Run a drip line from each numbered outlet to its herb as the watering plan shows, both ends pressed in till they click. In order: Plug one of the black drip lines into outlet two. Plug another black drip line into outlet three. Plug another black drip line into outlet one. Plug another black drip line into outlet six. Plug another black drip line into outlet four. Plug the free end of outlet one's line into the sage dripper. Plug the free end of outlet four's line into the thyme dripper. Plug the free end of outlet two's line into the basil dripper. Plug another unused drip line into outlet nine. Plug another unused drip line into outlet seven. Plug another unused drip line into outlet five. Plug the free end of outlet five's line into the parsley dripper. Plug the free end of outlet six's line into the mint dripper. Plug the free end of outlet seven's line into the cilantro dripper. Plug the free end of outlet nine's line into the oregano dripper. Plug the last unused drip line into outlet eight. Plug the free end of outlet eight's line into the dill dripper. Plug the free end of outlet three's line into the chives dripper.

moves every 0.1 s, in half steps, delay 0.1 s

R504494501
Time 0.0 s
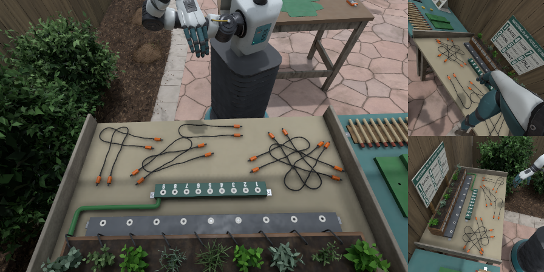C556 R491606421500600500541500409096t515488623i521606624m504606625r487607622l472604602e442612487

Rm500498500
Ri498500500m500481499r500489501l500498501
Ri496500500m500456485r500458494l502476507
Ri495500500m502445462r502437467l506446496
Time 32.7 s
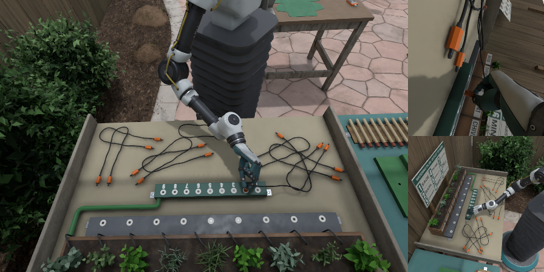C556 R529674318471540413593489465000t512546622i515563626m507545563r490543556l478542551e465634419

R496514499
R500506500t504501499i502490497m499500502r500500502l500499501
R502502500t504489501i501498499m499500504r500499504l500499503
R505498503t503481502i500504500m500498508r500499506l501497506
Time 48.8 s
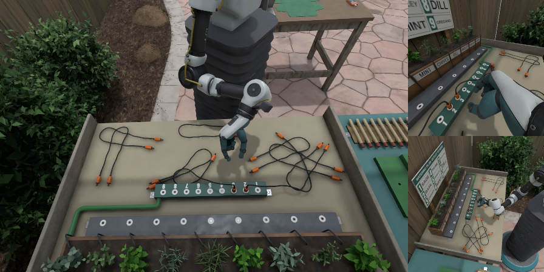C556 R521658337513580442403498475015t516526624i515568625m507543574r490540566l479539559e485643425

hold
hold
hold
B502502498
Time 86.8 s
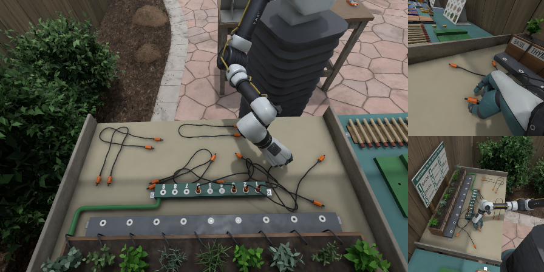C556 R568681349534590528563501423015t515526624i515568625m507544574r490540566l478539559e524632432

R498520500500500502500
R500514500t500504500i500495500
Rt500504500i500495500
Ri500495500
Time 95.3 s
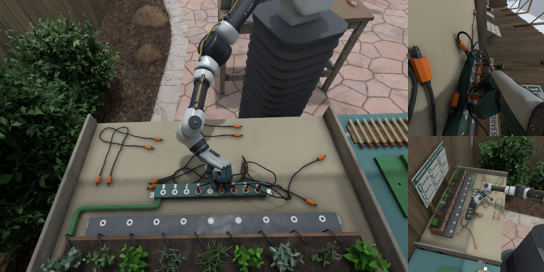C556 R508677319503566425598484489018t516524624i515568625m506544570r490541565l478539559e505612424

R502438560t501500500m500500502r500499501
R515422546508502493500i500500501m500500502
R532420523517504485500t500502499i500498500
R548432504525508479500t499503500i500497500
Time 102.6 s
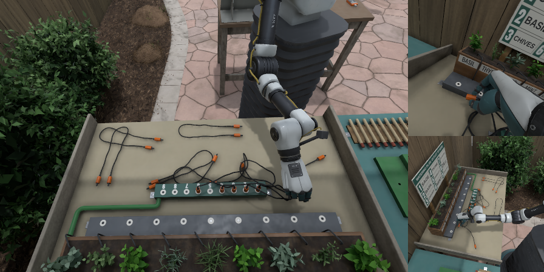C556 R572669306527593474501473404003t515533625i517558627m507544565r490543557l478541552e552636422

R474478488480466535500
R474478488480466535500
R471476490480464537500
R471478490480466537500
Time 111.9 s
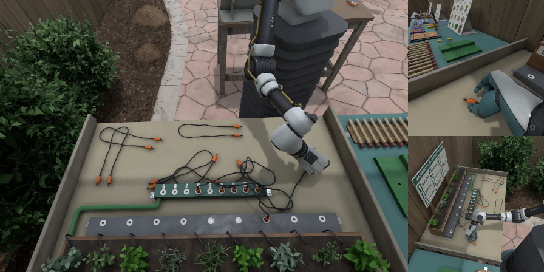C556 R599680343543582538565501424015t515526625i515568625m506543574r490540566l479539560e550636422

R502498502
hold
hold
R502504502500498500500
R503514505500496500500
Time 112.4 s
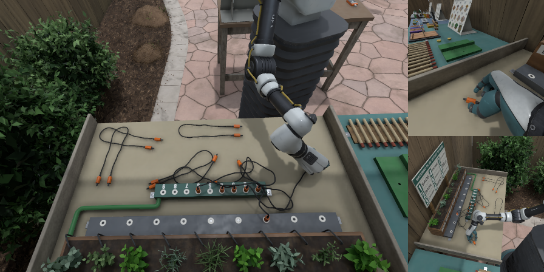C556 R599680343543582538565501424015t515526625i515568625m506543574r490540566l479539560e550636422

R503520505500494500500
R503522505500494500500t500505500i500495500
R503518505
R503512505500496500500t500505500i500495500
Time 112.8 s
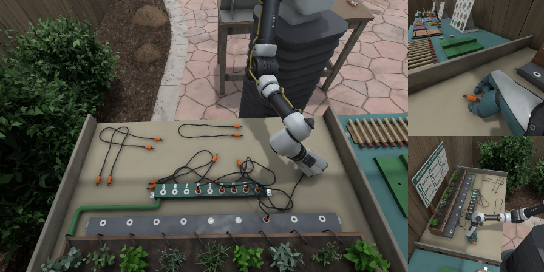C556 R599685344542582539567501426012t515528625i515566626m506543574r490540566l479539560e552635420

R503504505t500505500i500495500
Rt499505500i500495500
R501502504t499505500i500494500
Rt499506500i501494500
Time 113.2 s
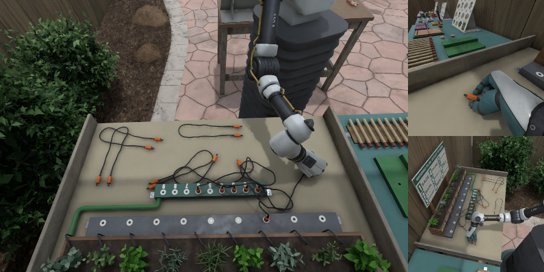C556 R599686344541582540568501427004t516533625i515561626m506543574r490540566l479539560e553634420

Rt499503499i500497499
Rt500507497i501493497m500500499r500500499l500500499
Rt500510496i502490496m500500497r500500497l500500497
hold
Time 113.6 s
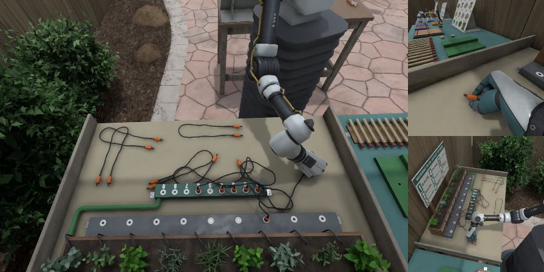C556 R599686344541582540568501427003t516534625i516559625m506544574r490540565l479539559e553634419

Rm500500497r500500497
R502494502t500514496i502488496m500500497r500500497l501501498
R501480504t500516495i502486495m500500497l501501498
R500464500496500499500t500514496i501488496m500500497r500500497l501501498
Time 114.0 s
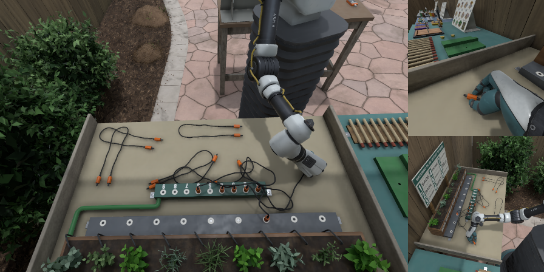C556 R599685344541582540569501427002t516535624i517559625m506544570r490540561l479540556e553634420

R495452493491496502500t500508498i500492498m500500497l500500498
R489450483483492504500t501507498i500493498m500500497r500501497l500500498
R482454472472488508500m500500497l500500498
R473462462463484511500m500501498l500501499
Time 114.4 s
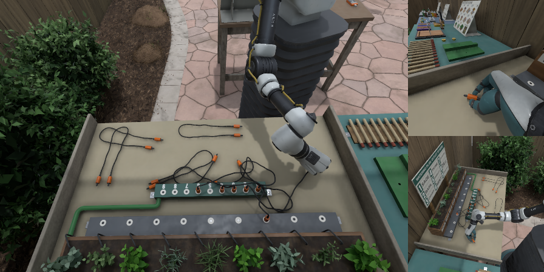C556 R598677341538586534571496430002t515534625i516559626m506544566r490541558l479540553e551634420

R471466455456480513500r500502499
R469468453454480513500
R467468452452480514500
R465470454452480516500t501508498
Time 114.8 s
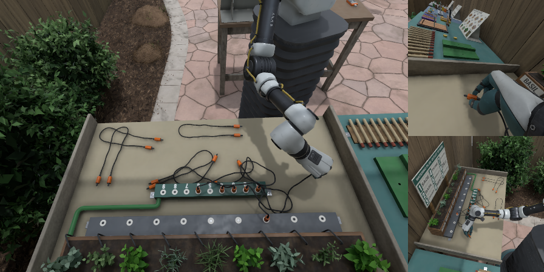C556 R591671331528595511580483443003t515534625i516559626m506545565r490542557l478541553e548632417

R467472454454480517500
R467472452454480517500
R467474452454482517500
R467474452453482519500
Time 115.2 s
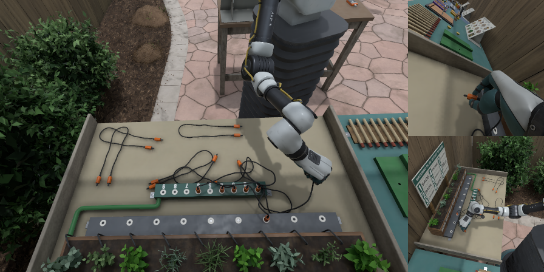C556 R584666320517597482589477462003t515534625i516559626m506545565r490543557l478541553e546630414

R467476454453482521500
R469474455453482521500
R469476455453482521500
R469476455455484521500
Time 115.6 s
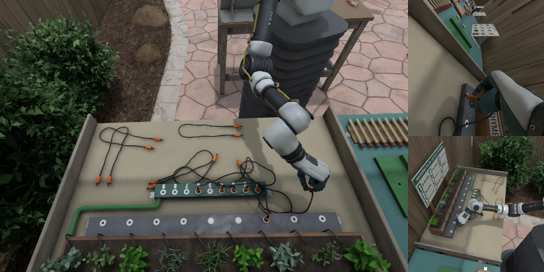C556 R577662309509588453596480480003t516534625i516559626m506545565r490543557l478541553e543628413

R466480456454486523500
R468482456454486523500
R470486457454486525500
R475504464461488520500
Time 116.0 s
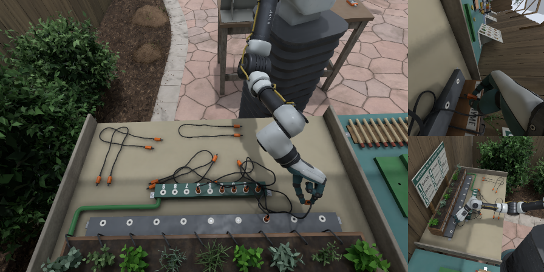C556 R570658298503570429600491495003t516534625i516559626m506545565r490543557l478541553e542626411

R482530478474492515500
R490546490486496509500
R498550498
R502542502
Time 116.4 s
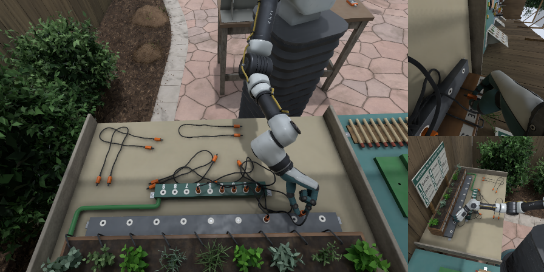C556 R566664293501558418600500501003t516534625i516559626m506545565r490543557l478541553e542625409

R503532505
R501518504
hold
hold
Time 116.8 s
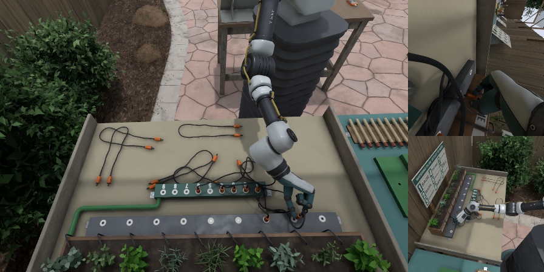C556 R566671293501558418600500501003t516534625i516559626m506545565r490543557l478541553e544624408

hold
R499504504499500496500
R498512502497500493500
R498512502
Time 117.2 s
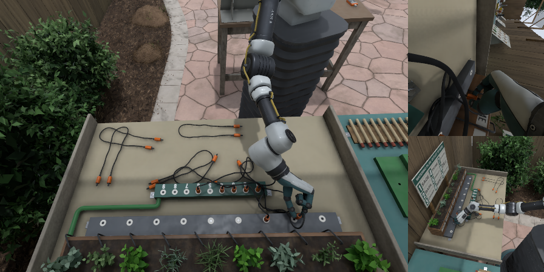C556 R566672293502557418600499501003t516534625i516559626m506545565r490543557l478541553e544624408

R500506502
R501504504
R503502505
R503500503
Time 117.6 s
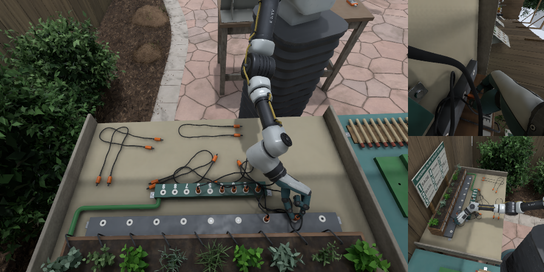C556 R566674293502557418600497501000t516537624i516557625m506545565r490543557l478541553e544623407

R502500502t499503499
Rt499503499i500496499
R501500504t499500501i500500501m500499510r500498509l500498507
Ri500500502
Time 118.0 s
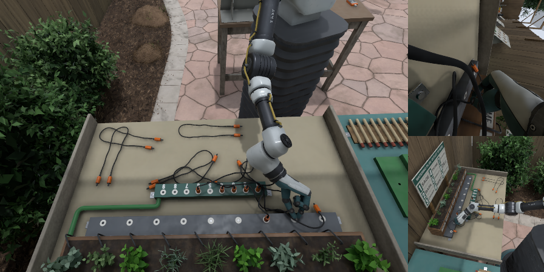C556 R566675292502557418600497501000t516541623i517553624m506545565r490543557l478541553e545623407

Rt499501501i500499501
Rt499503501i500496500
Rt499501500i500497499
R501484504t500483499i499514499
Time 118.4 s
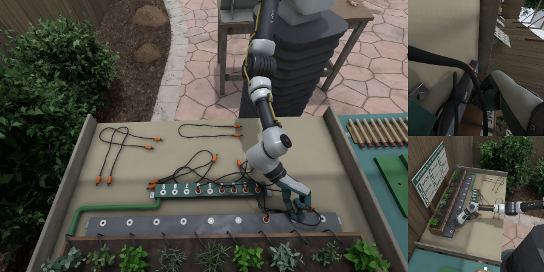C556 R566675293502557418600497501000t515541625i516554626m506544575r490541566l478539559e545623407

R501470504t500480498
R510456508500498500500t500480498
R528450514498496500500t500490499
R550470535498494502500
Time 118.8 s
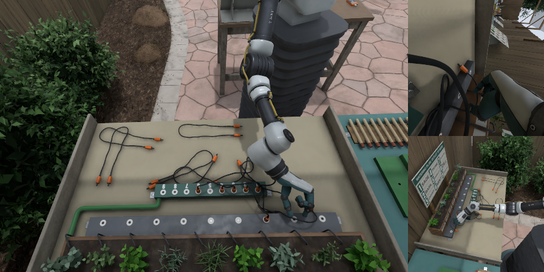C556 R567669293503557418600497502018t515522623i515567625m506544575r490541566l478539559e543624408

R569500560495492503500t500500501
R574526575493492505500t500502501
R570534574491494504500t500505501
R553538550493496503500
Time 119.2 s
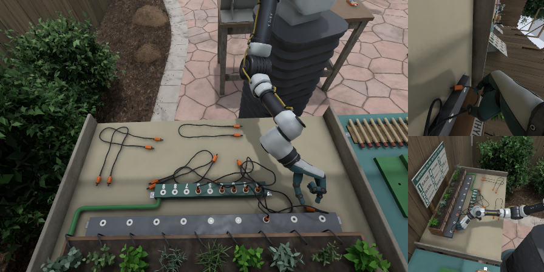C556 R580671305506554416600500507020t515521624i515567625m506544575r490541566l478539559e545633419

R533540517t500504500
R514532493498498500500
R507522487
R502510492
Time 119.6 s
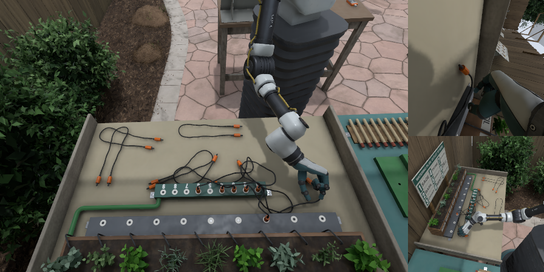C556 R586678308507552415600500509015t516526624i515568625m506544575r490541566l478539559e550636423

hold
hold
hold
hold
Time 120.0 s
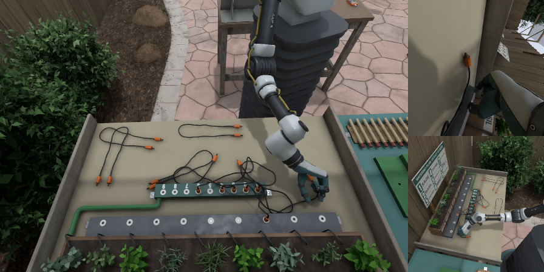C556 R586679307507552415600500509015t516526624i515568625m506544575r490541566l478539559e550636422

R502482502
R502464502
R505452515508494502500
R507454532516488503500
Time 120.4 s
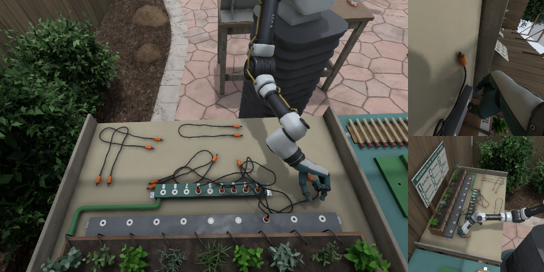C556 R586675307508552415600500509015t516526624i515568625m506544575r490541566l478539559e550636422

R513468556527480506500
R517486573537474508500
R518500579541472511500
R517506575539474510500
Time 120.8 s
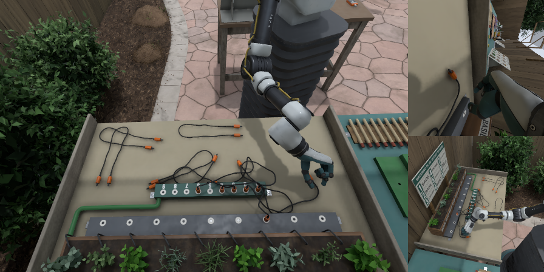C556 R589671319516568429597502524015t516526624i515568625m506544575r490541566l478539559e547636423

R516518561531480509500
R511530543522486505500
R507534524512492502500
R504528509
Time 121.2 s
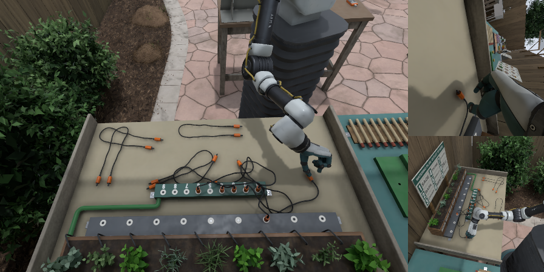C556 R591677330520581445593501536015t516526624i515568625m506544575r490541566l478539559e548636423

R503514503
R502504502
hold
hold
hold
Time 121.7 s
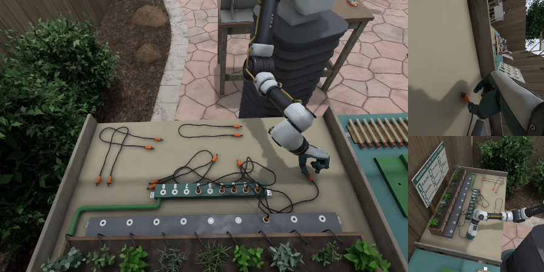C556 R591680331520582446593501537015t516526624i515568625m506544575r490541566l478539559e549636423

R500498500500498500500t500504499i500496499m500500498r500500499l501500499
R500502500t500499500i500501500m500500499r500499500l501500500
R500504500500496500500t500503500i500497500m500500499r500500499l500500499
R502506502500496500500t500506499i501494499m500500497r500500497l500500497
R502506502
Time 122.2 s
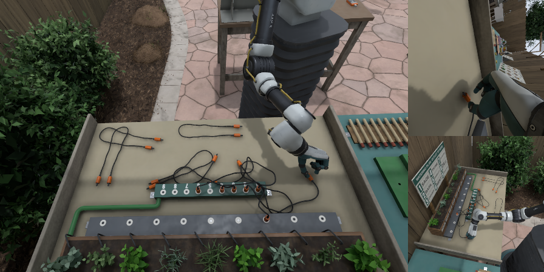C556 R591681330521582447593501538013t516527624i515566625m506544573r490540566l479539559e549636422

R502508502t500499500i500501500m500500501r500500501l500500501
R502510502t499497501i499504501l500500503
R502510502t499499501i499502501l500500502
R500508502t500505499i500495499m500500498r500500498l500500499
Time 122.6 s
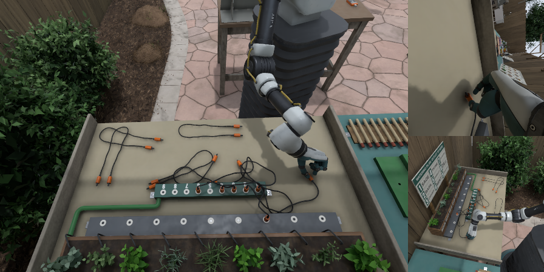C556 R591683330522582447592501539009t515530623i516564625m507544573r490540565l479539559e550636422

R500508502t500501501i500500501m500500501r500500501l500500501
R500508502t500503501i500498501
R502508502i500499501
Rt500504500i500495500
